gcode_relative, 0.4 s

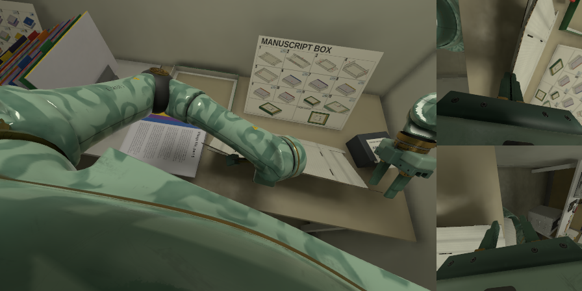R 386 -330 977, -60 -9 -79, -74 -32 59, 44. L 322 -11 973, 33 4 -94, 93 15 33, 1. Base. Camera 89 25 1476, 41 18 -89, 41 -91 0

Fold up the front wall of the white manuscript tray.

T1 G91 G1 X17.5 Y3.1 Z22.5
T2 G91 G1 X0.0 Y0.0 Z0.0 A0.0 B0.0 C0.0 S0.0
